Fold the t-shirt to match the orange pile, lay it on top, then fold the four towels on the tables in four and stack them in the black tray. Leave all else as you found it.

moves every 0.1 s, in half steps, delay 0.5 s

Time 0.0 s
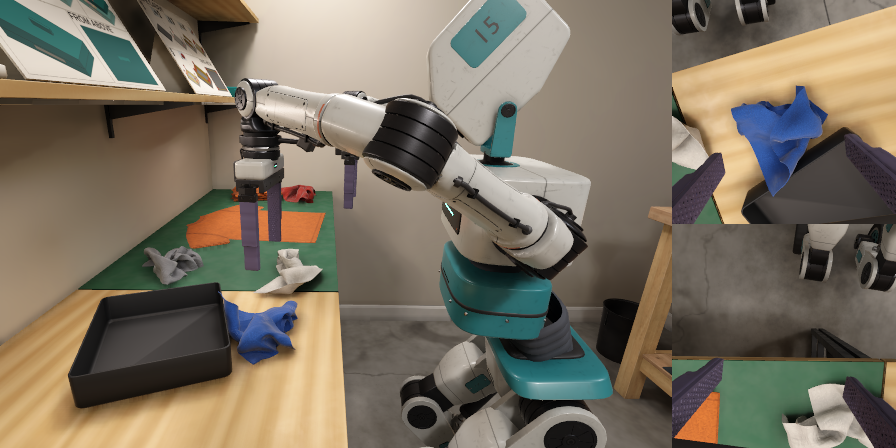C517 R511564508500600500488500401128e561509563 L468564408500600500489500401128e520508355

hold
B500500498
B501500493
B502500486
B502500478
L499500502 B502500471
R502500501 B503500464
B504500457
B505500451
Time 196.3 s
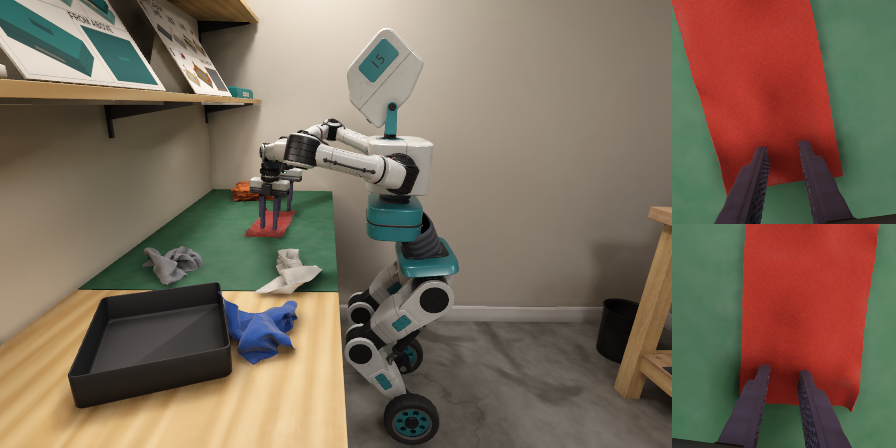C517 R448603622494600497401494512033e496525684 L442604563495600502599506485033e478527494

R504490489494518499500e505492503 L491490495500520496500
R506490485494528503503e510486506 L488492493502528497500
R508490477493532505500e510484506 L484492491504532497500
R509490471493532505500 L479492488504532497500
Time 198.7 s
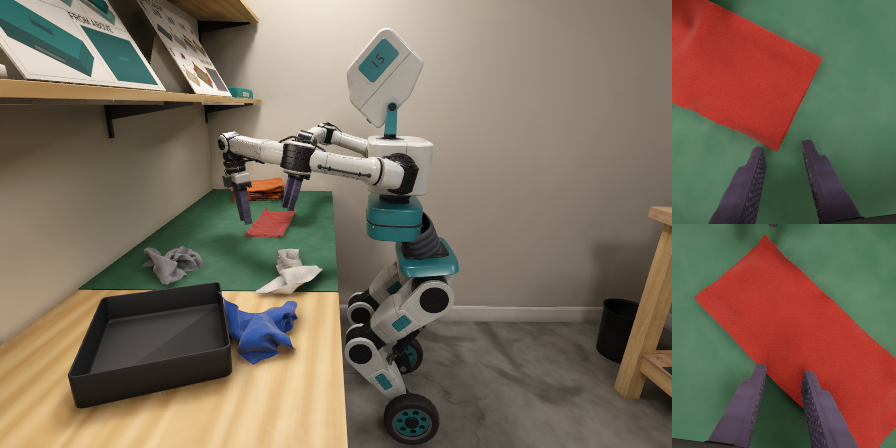C517 R455594591474595485447499585038e489529675 L425595553513599506549499413039e474532501

R497506457503520504500 L500508504503518499500
R496508459503518504500 L502508505503518499500
R496510459503518504500 L503510504503516499500
R496510461503518504500 L503510504503516499500
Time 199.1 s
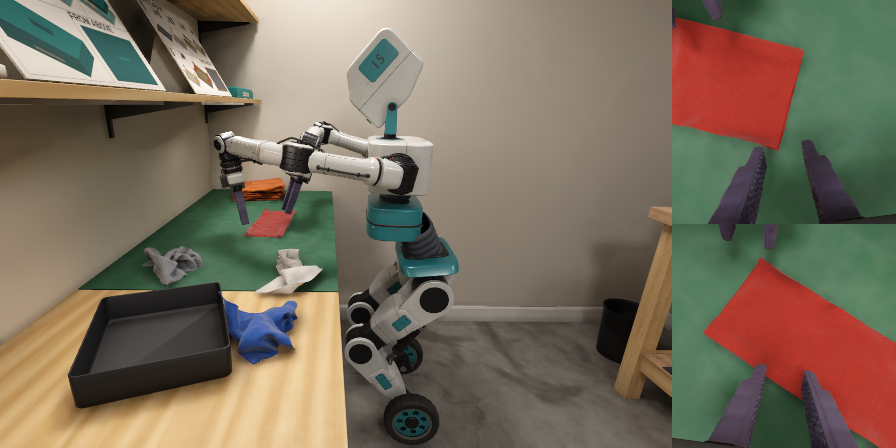C517 R455594581468594489466499594038e485527664 L424595552516599506530501405039e474533504

R498510462500518504500 L502512505503516499500
R497512464500516504500 L502512508503516499500
R496512466501514503500 L502510508503514499500
R497510469501514503500 L503510506503512499500
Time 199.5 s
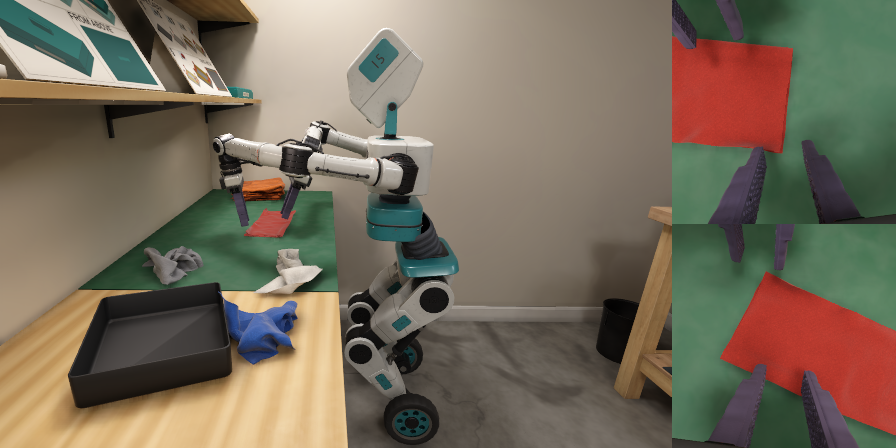C517 R454595572464593496480496598038e482526651 L424597553517598505516503401039e473535505

R498510471501514503500 L503510506501512498500
R497510473503512504500 L504510509501512498500
R498510476501510503500 L502510508502510501500
R498508478502508501500 L502508505502508501500
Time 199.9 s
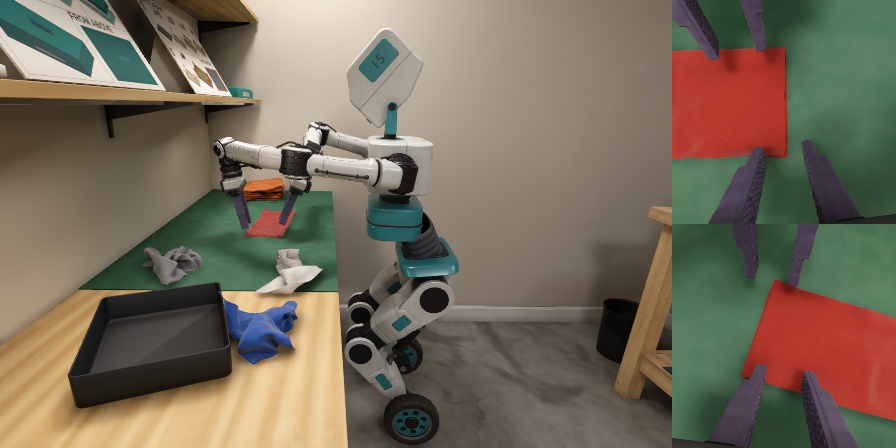C517 R454598563461592502493495600038e482527638 L425599555519598505504505400039e473536506

R500504488500504500500
hold
hold
hold
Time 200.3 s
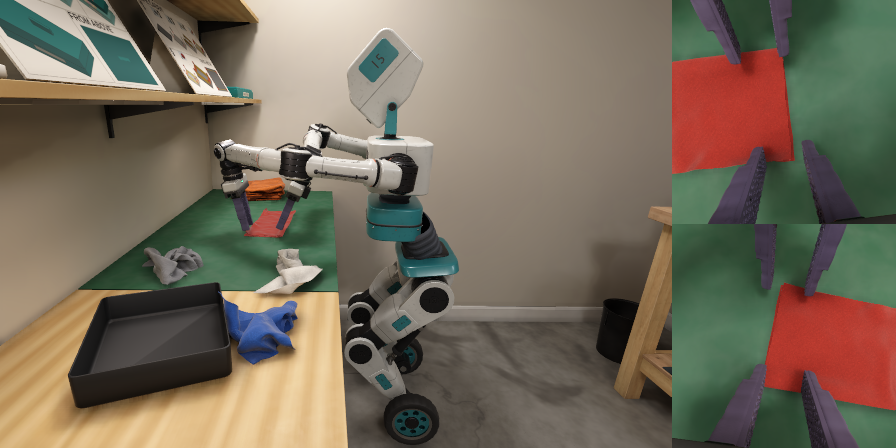C517 R453600557460591507504494600038e482528628 L426601557520598505495506400039e472538508

R497510501 L503508499
R495522502502500501500 L504518500
R493526501 L507524499
R496524500 L507522499501500498500e502504492
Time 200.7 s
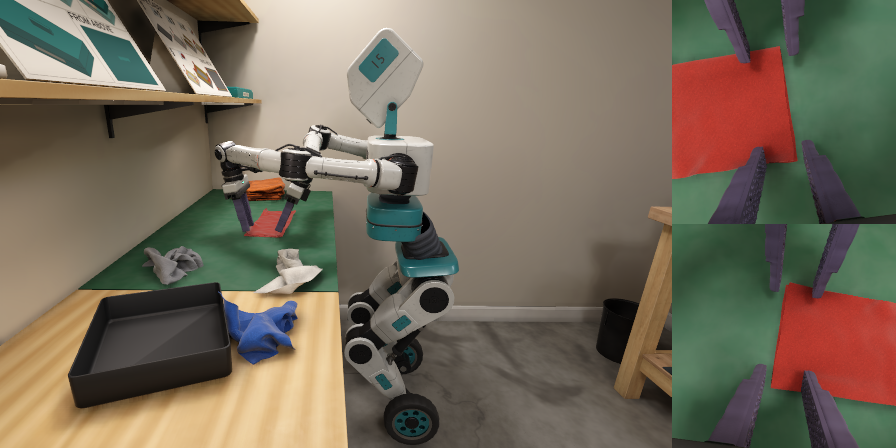C517 R453601555460591508507494600038e483529624 L426602557520598505493506400039e472538508

R497514501 L504514500
hold
L501504498500500500500
R500500500 L500498500
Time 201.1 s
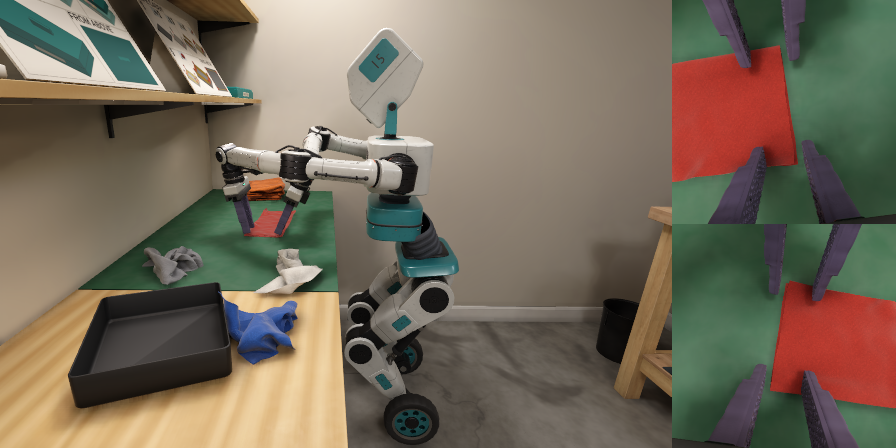C517 R452604555460591509506493600038e483530623 L426605557520598505493506400039e472539508

hold
hold
hold
L500502500
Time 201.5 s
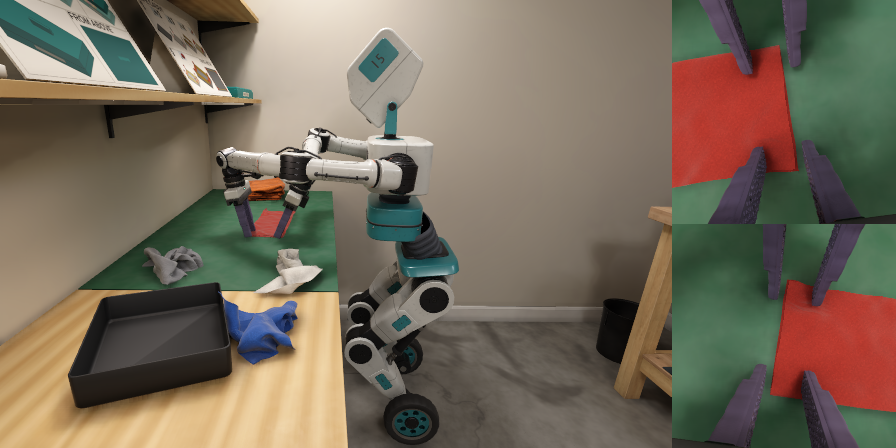C517 R451606555460591509507493600038e483532623 L427607557521598506493507401039e472540507

R500502500 L502506501
R497504501 L502510501
R497504501 L503510499
hold
R498504499
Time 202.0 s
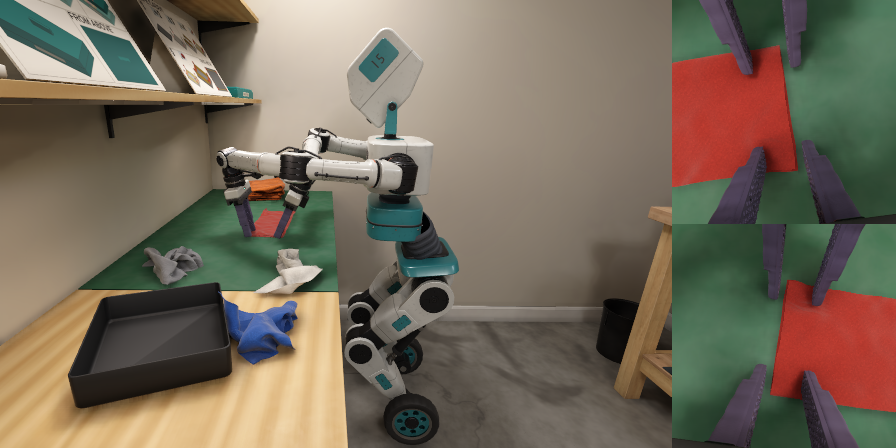C517 R451606555460591509506493600038e483532623 L427607557520598506493507401039e472540506

R499506502500502500495 L502512501501500498494
R497506505 L502512505
R498506508502500501488 L502512508501500498487
R498506512 L503512511
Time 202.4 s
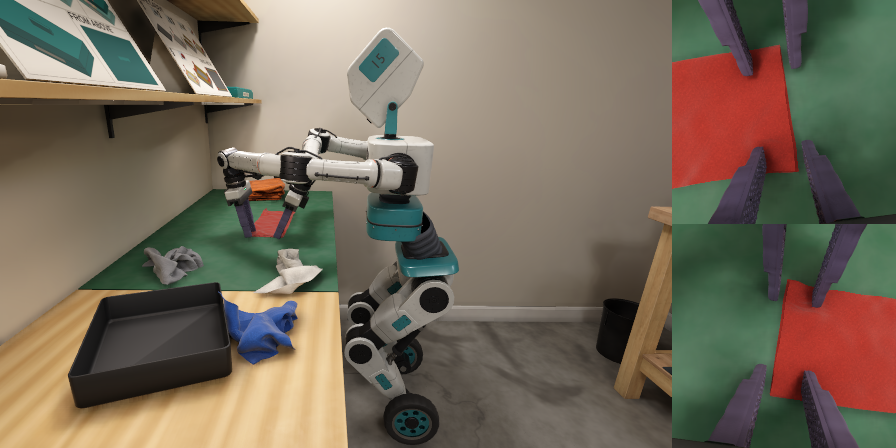C517 R451607555460591509506493600038e482532623 L427607557520598506493507401039e472540506

R499506513503500499490 L505510516503500499492
R498506515501500498490 L504510518
R500506512501500498494 L502508513502500497490
R499506513 L502510513501502498490
R499506513503502499492 L503510511501500498494
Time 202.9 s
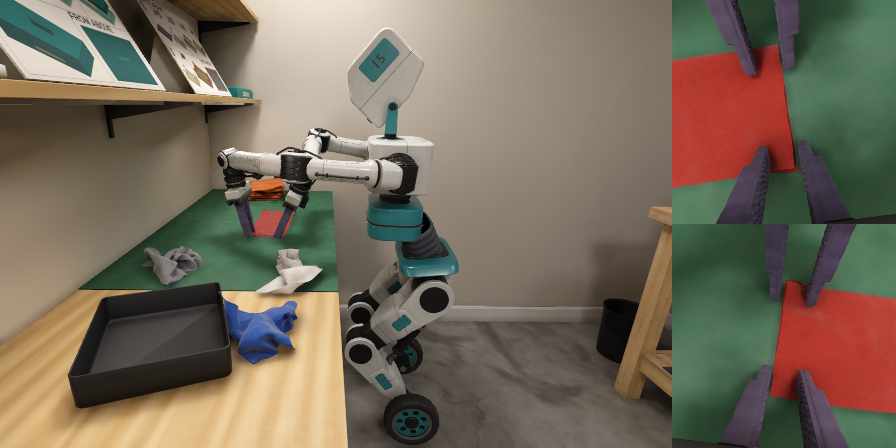C517 R451607555459591509507494600027e482532624 L427608557520598505493506400028e472540506

R499506513 L503510515501500498494
R498506512 L501510514501500498494
R497508505500500500495 L501510510500500500495
L500510504502500501495
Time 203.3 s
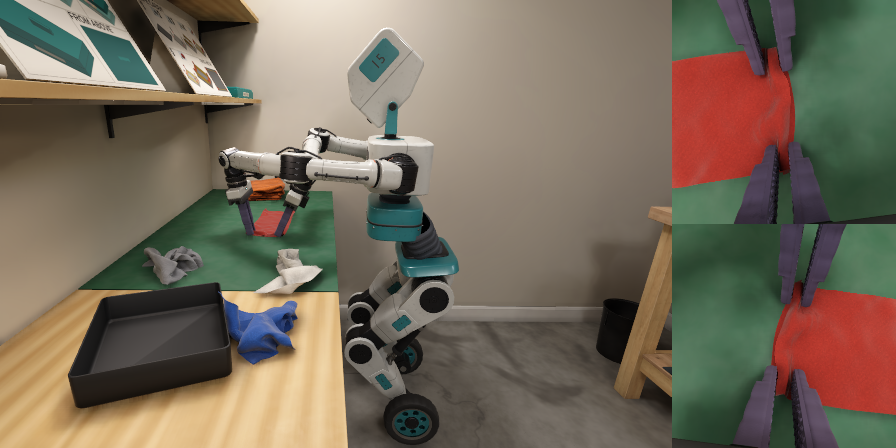C517 R451607557459591508507494600017e482532626 L428608559520598505493507400012e472540508

R498508503501500498500 L501510503502502501495
hold
L500508504501500498500
hold
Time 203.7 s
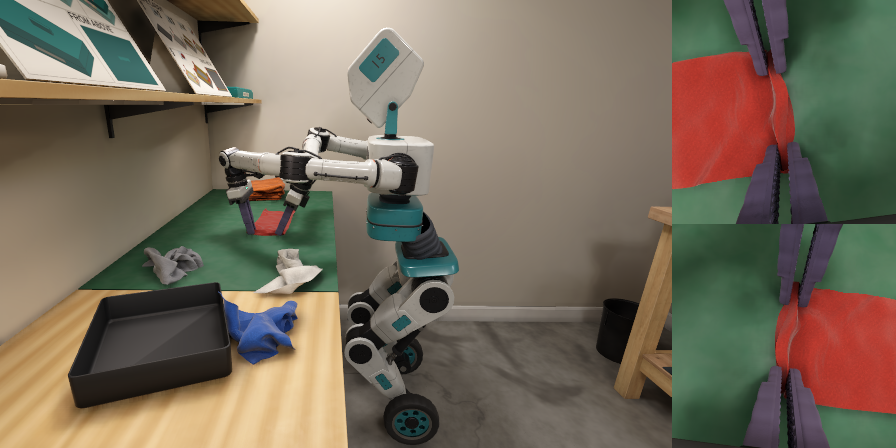C517 R451607559459591509507493599007e482531627 L428607561521598505493507400010e472540510

hold
R499496506 L501496507
R499482511 L501482510
R500466512 L500468512
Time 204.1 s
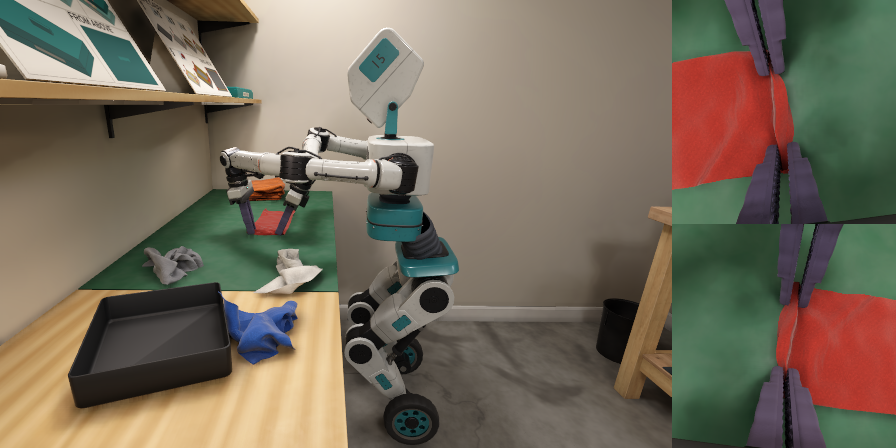C517 R451607560459591509507493599004e482531627 L428608561519598505493507401009e472540509

R503458511 L502458513
R502456513 L502456513
R500458512 L500456512498502499500
R499462511 L500462512
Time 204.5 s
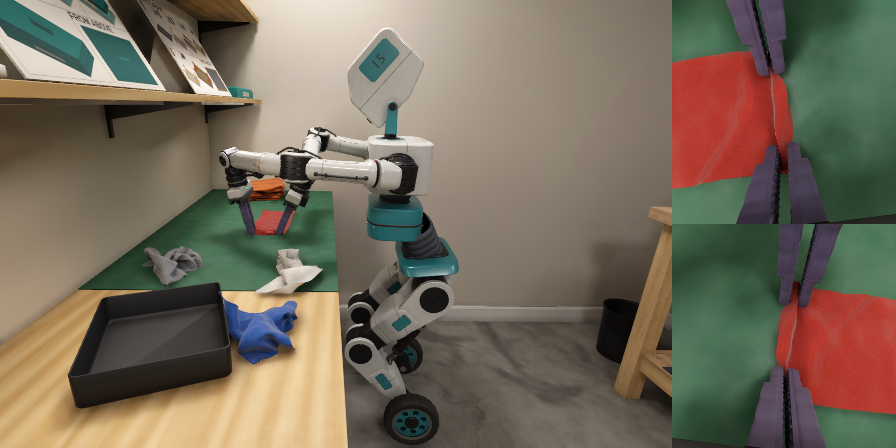C517 R451607560460591510507493599004e482531627 L428607562520598506493507400009e472540509

R501470507 L500470509
R502484505 L500484504
hold
hold
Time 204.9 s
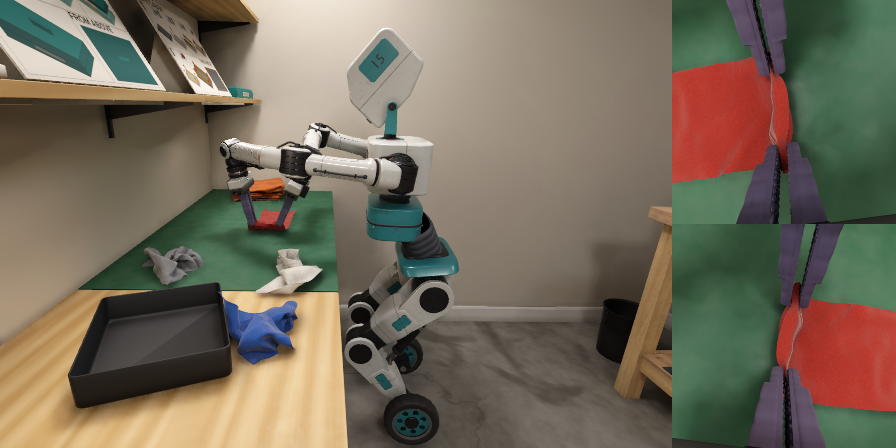C517 R451598563460591510507493599004e482527631 L428599564520598506493508401009e472536512

hold
R499514493498500499500 L499512497
R499526486 L498524495
R499536481500498500500 L499534493500498500500
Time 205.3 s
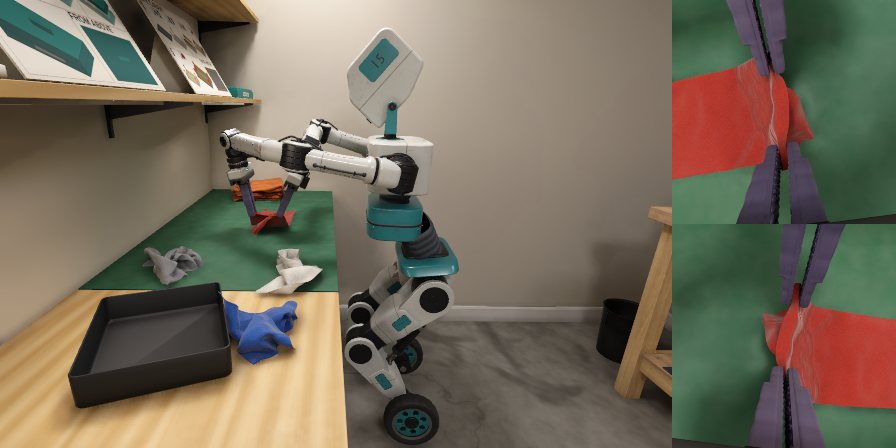C517 R451592564460591510507493599004e483524633 L428592566521598505492507401009e472533515

R499540481500498500500 L499538493
R500540484 L500538496
R500534488 L499536497
R499530493 L498532499
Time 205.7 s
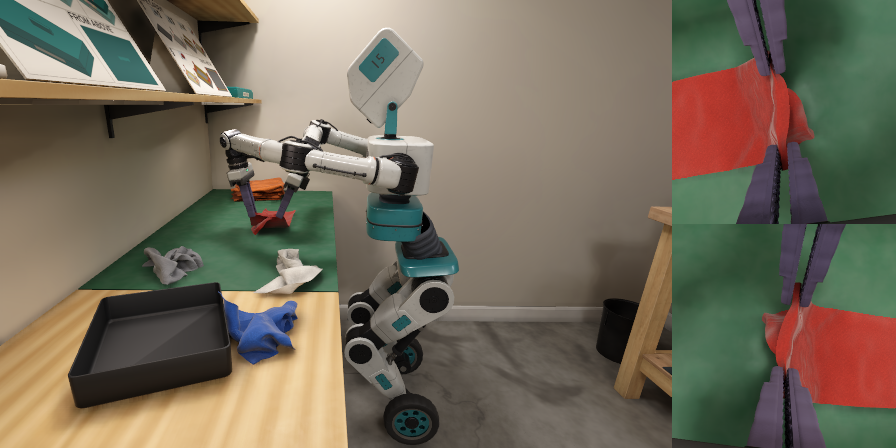C517 R451594564460591509507493599004e483524632 L428594566521598505492507401009e472534515

R500522496 L498524499
R501512498 L498514499
L500504500501500503500
hold
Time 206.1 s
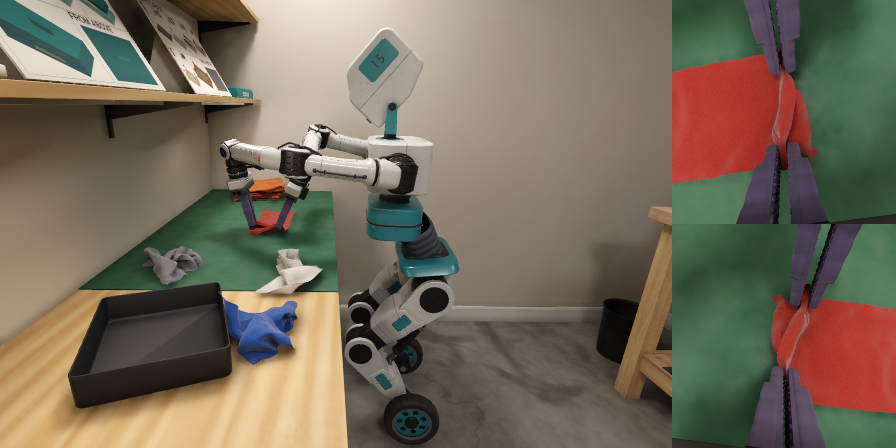C517 R451601560460591509507493600004e482529628 L428601565521598505493507400009e472537513

L500498500500500500500
hold
hold
L500500500500500500510
